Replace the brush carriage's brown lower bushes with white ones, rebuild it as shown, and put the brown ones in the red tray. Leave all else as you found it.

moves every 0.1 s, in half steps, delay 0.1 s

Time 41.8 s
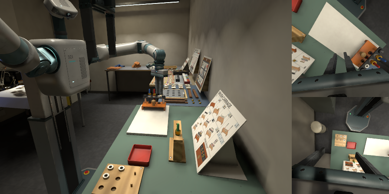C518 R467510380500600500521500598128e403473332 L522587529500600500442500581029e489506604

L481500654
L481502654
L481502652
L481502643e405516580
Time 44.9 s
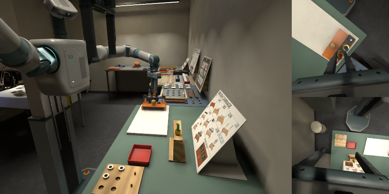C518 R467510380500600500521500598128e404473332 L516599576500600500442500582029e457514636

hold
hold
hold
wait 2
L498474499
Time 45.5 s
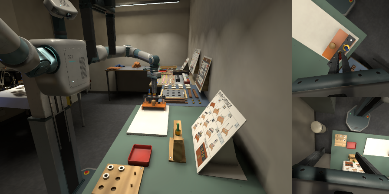C518 R467510380500600500521500598128e404473332 L516599576500600500442500582011e457514636

L498444499
L498404499
L498374499e496464500
L496356498
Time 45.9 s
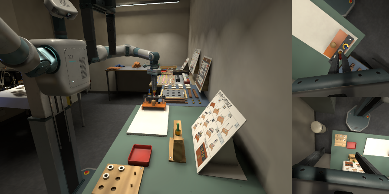C518 R467510380500600500521500598128e404473332 L516590576500600499442500582011e456513636

L498352495
L498368478
L504392452
L509428415
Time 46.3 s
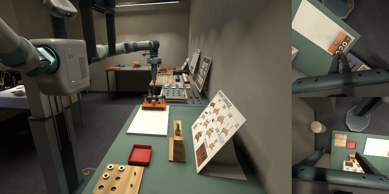C518 R467510380500600500521500598128e403472332 L516570575500600499442501582011e455507636

L515460383e584456433
L518482360e597458416
L518492350e598460408
L517496347e597464399
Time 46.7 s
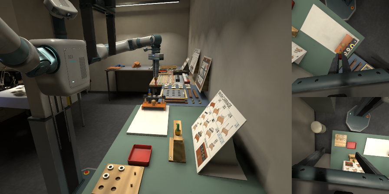C518 R467510380500600500521500598128e404473332 L519562557500600500442500582011e467500627

L517498347
L517498347
L519498348
L518498345
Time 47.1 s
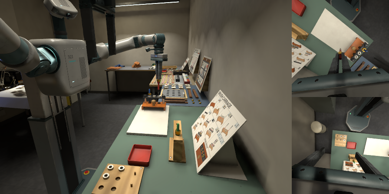C518 R467510380500600500521500598128e403472332 L522561533499600500442499582011e482495611

L518498345e574480366
L517498347
L519498348
L519498348
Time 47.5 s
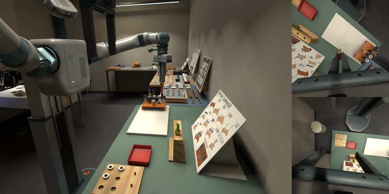C518 R467510380500600500521500598128e403473332 L526561509499600500442499582011e494492591

L519498348
L519498348e537496351
L519498348
L518498350
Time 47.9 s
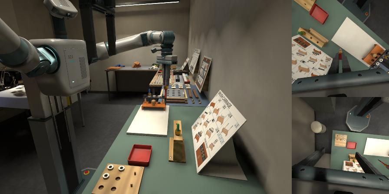C518 R467510380500600500521500598128e403473332 L529562484499600500442499582011e502491568

L518498350
L518498350
L518498350e495510336
L520498350
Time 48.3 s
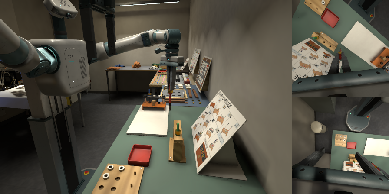C518 R467510380500600500521500598128e403473332 L533562460499600500442499582011e505491544

L518500356
L516516375
L512534401
L508546438
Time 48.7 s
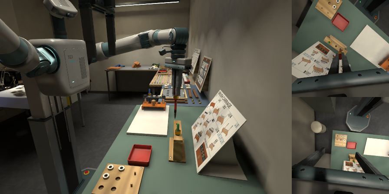C518 R467511380500600500521500598128e403472332 L536562440499600500442499582011e503494519

L507544468
L502532490
hold
hold
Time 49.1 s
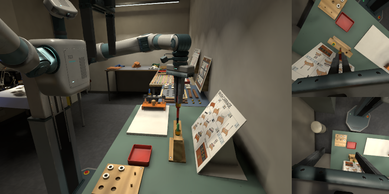C518 R467510380500600500521500598128e404472332 L537570431500600500442500582011e501499510

hold
hold
hold
hold
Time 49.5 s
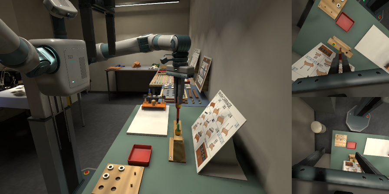C518 R467510380500600500521500598128e403472332 L537570431500600500442500582011e501500510

hold
L498496506
L499496508
hold
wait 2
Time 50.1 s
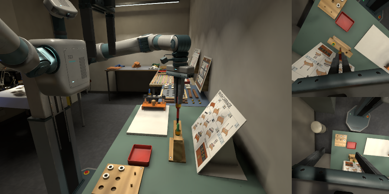C518 R467510380500600500521500598128e403472332 L537570432500600500442500582011e502500510

hold
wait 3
L497514501
L497530501e499514487
L497548501
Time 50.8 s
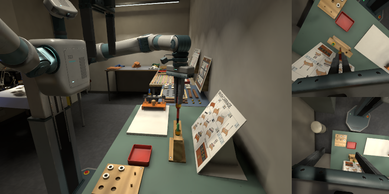C518 R467510380500600500521500598128e403472332 L537571432500600500442500582011e502500510

L499556502
L498556504
L498550504
L498532504
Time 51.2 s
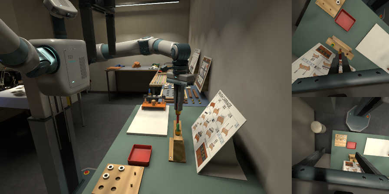C518 R467511380500600500521500598128e403472332 L537580432500600500442500582011e502504510

hold
hold
hold
hold
L497516503
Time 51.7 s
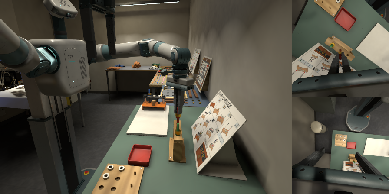C518 R467510380500600500521500598128e403472332 L537583432500600500442500582011e502506510

L497534503
L497552503
L498560504
L498558504
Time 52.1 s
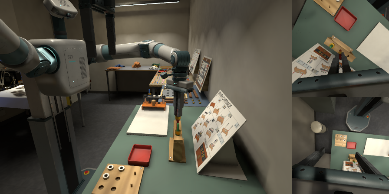C518 R467510380500600500521500598128e403472332 L537587432500600500442500582011e503509510

L498552504
L497542501
L497532503
L497520503
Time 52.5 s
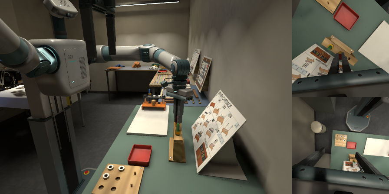C518 R467510380500600500521500598128e403472332 L537596432500600500442500582011e503515509

L498510504500500500518
Le497500490
hold
hold
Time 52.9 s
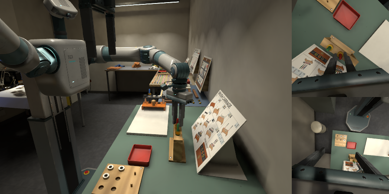C518 R467510380500600500521500598128e403472332 L537599432500600500442500582029e503516509

L497496501
hold
hold
hold
L498474504
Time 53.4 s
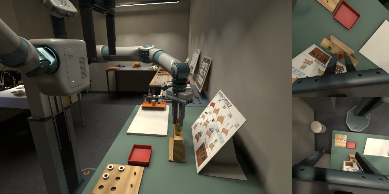C518 R467510380500600500521500598128e403472332 L537599432500600500442500582029e502516508

L498450504
L496428509
L492420519
L487436547
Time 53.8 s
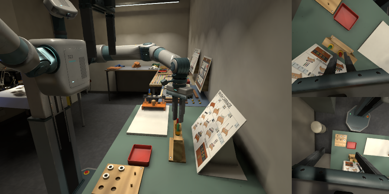C518 R467511380500600500521500598128e403472332 L537592432500600500442500582029e503513509

L483456579e521462582
L477480609
L472492631
L468498642
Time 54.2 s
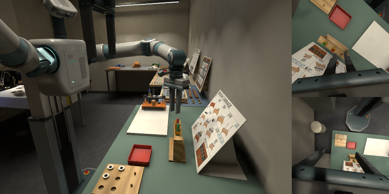C518 R467511380500600500521500598128e403472332 L535585441500600500442500582029e505506521

L466500646e510484645
L466500648
L466502646502498501500
L468500649
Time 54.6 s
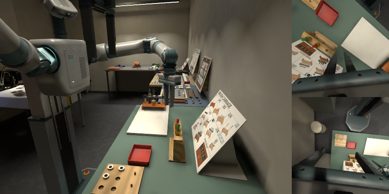C518 R467510380500600500521500598128e403472332 L530585466500600499442501582029e508503545

L468502649
L468502649e473498640
L468502649e467496635
L466502648e459496632
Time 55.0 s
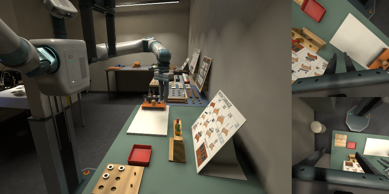C518 R467510380500600500521500598128e403473332 L525586489501600500442501581029e505502567

L466500646
L466502646
L466502646
L466502646
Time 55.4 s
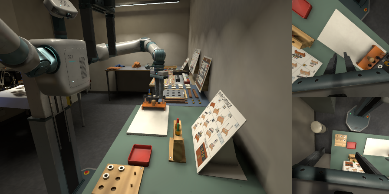C518 R467510380500600500521500598128e403473332 L520586512501600500442501581029e497501589

L466502646e422508624
L469500645
L469500645
L467500644
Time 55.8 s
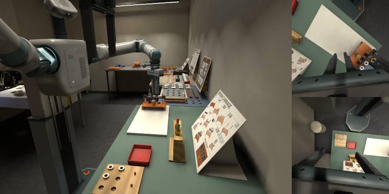C518 R467510380500600500521500598128e403473332 L515587534501600500442501581029e485503610

L467502644
L467502644
L466502642
L471500631e396524576
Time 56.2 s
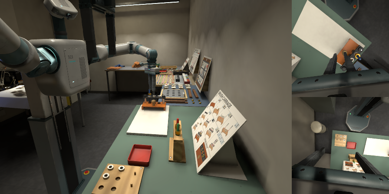C518 R467510380500600500521500598128e403473332 L510587557500600500442501581029e468507627

L472500616e409518558
L479500589
L484500565
L491498537
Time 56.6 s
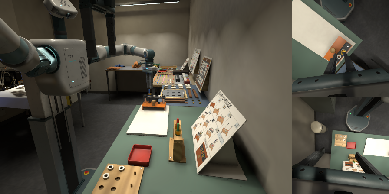C518 R467510381500600500521500598128e403472332 L506587575500600500442501581029e452511638

L494498519
hold
hold
hold
hold
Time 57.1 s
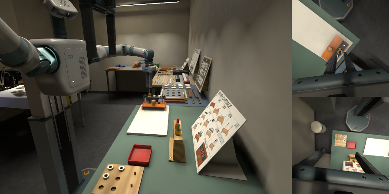C518 R467510380500600500521500598128e404473332 L505587578500600500442500581029e448512640

hold
L497498497
hold
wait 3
L499514497
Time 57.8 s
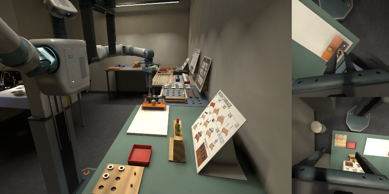C518 R467510380500600500521500598128e404472332 L505587578500600500442500581029e448512640

L499530497
L498548499
L500554500
L498550499
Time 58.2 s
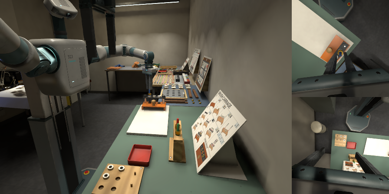C518 R467510380500600500521500598128e404472332 L505592578500600500442500581029e449512640

L498538499
L498524499
hold
hold
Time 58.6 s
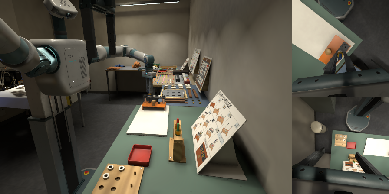C518 R467510380500600500521500598128e404472332 L505598578500600500442500581029e450514639

hold
hold
L497498501500500500471
hold
hold
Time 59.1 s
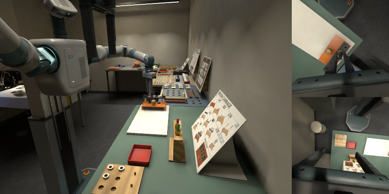C518 R467510380500600500521500598128e404472332 L506599578500600500442500581011e450514639

hold
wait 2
L498476499
L498448499
L498410499
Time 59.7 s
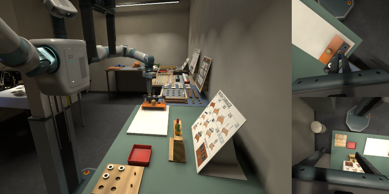C518 R467510380500600500521500598128e404473332 L505598578500600500442500581011e449514640

L496382498
L496362498e496466500
L497358497
L502368484
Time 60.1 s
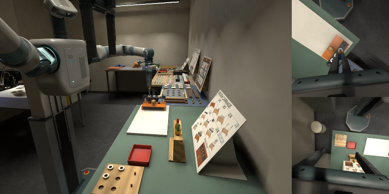C518 R467510380500600500521500598128e404472332 L505583578500600500442500581011e448511640

L505388465
L515420431
L521452401
L527476375e598446428
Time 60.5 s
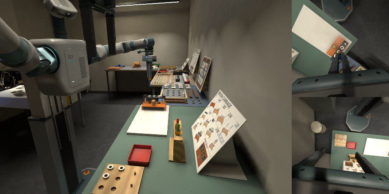C518 R467510381500600500521500598128e404473332 L507564573500600500442500581011e452505638

L532490364
L532496358
L532498358
L533498356
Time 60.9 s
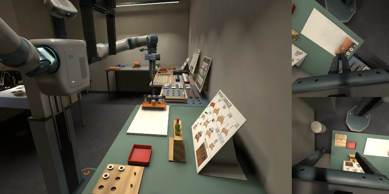C518 R467510380500600500521500598128e404473332 L511561556500600501442499581011e468497625

L533498356
L533498356e588472380
L533498356e581474375
L533498356e574476372
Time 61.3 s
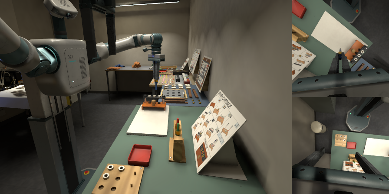C518 R467510380500600500521500598128e403473332 L518562531499600501442499581011e484492608

L532498358
L532498358
L532498358
L532498358
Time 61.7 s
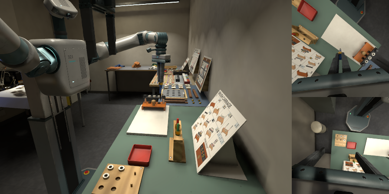C518 R467510380500600500521500598128e403473332 L524561508499600501442499581011e495489588

L532498358e540498359
L532498358e532500358
L534498358e525502355
L533498360e519508352
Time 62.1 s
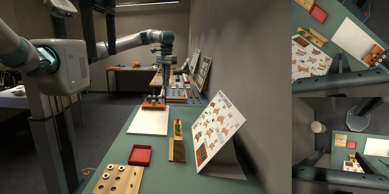C518 R467510380500600500521500598128e403473332 L529562485499600501442499581011e502488565

L533498360e511512351
L532498362e503516348
L532502368e496520351
L527518386
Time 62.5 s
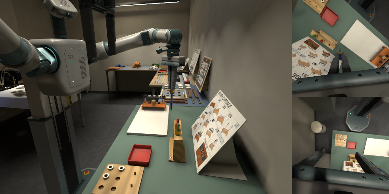C518 R467510380500600500521500598128e403472332 L535562463499600501442499581011e505489542

L521536411
L514546445
L509542473
L503528493
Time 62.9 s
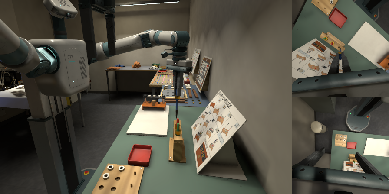C518 R467511380500600500521500598128e403472332 L539566446499600501442499581011e504494524

hold
L499504502
hold
hold
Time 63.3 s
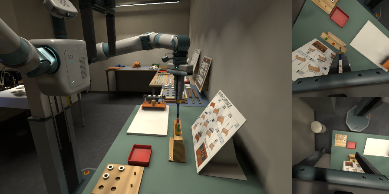C518 R467510380500600500521500598128e403472332 L540570445500600500442500581011e504496523

hold
hold
hold
L498498506
L497498507
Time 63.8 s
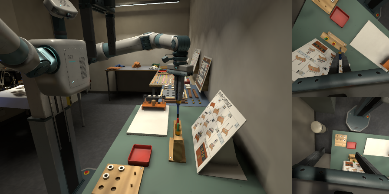C518 R467510380500600500521500598128e403472332 L540570445500600500442500581011e504497523

hold
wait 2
L498496504
hold
hold
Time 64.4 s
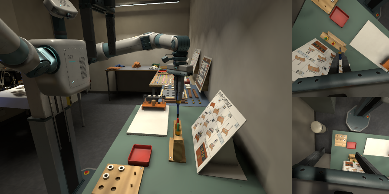C518 R467510380500600500521500598128e403472332 L540570446500600500442500581011e505497523

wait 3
L497512501
L496530500
L496548500
L496558500
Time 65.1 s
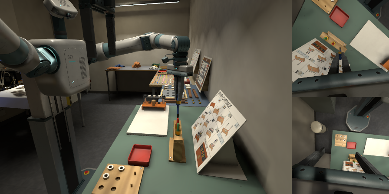C518 R467510380500600500521500598128e403472332 L540572445500600500442500581011e505497523

L497556503e504530491
L498548504
L498532504
hold
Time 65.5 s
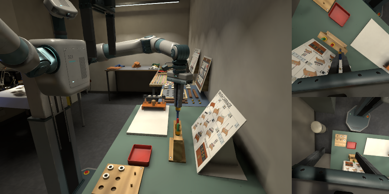C518 R467510380500600500521500598128e403472332 L540581445500600500442500581011e505502523

hold
hold
hold
L497514503
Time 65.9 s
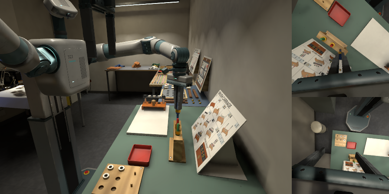C518 R467510380500600500521500598128e403472332 L540583445500600500442500581011e506503523

L497532503
L497552503
L499562502
L499560502
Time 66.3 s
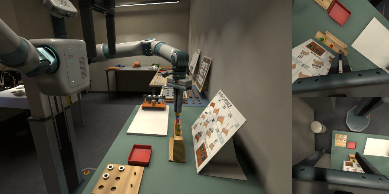C518 R467510380500600500521500598128e403472332 L540588445500600500442500581011e506506523

L499552502
L497542503
L497530503
L497520503
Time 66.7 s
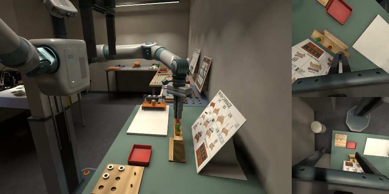C518 R467511380500600500521500598128e403472332 L540597445500600500442500581011e506511522

L499508502498500499518
hold
hold
L498498504500500500500
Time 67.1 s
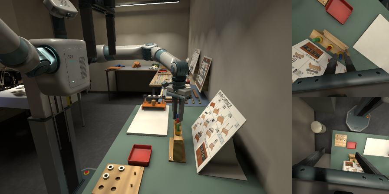C518 R467510380500600500521500598128e403472332 L540599445500600500442500581029e506513522

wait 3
L497474503e499484493
L497450503
L497426507
L492422519497498501500
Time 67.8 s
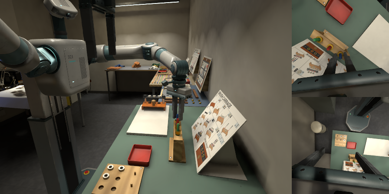C518 R467511380500600500521500598128e403472332 L540596445500600500442500581029e506511522

L487438547491494505500
L480464576485490509500
L474488606479486515500e513502648
L471500624474484517500e506514675
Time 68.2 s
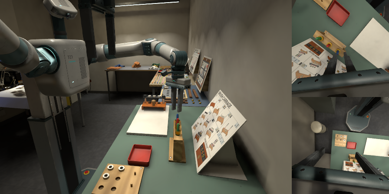C518 R467511380500600500521500598128e403472332 L538586450499600497440502580029e507506531

L468506636473482519500e496524686
L465508639473482519500e482530687
L465510639473480519500
L465510639473480519500
